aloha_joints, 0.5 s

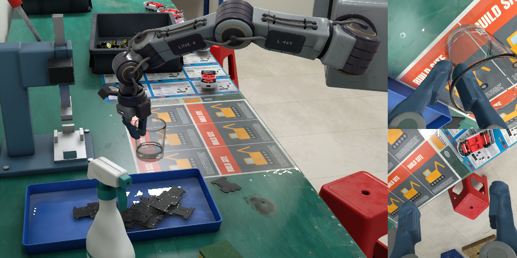R joints 155 0 4 75 8 -80 -4, 447 -211 361, 0 0 -100, 0 -100 0, 72. L joints 106 9 20 49 30 -60 -64, 520 236 82, -9 -13 -99, -57 -81 15, 2. Torso joints 411. Base. Camera 198 1383 713, 14 -88 -46, -98 -17 3
[1.847, 0.160, 0.347, 0.851, 0.527, -1.051, -1.110, 0.03, 2.714, -0.006, 0.067, 1.316, 0.134, -1.397, -0.068, 1.00, 0.411, 0.000, 0.000, 0.000]

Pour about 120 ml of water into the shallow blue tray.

[1.845, 0.160, 0.350, 0.856, 0.527, -1.044, -1.108, 0.35, 2.715, -0.005, 0.067, 1.317, 0.134, -1.397, -0.068, 1.00, 0.411, 0.000, 0.000, 0.000]
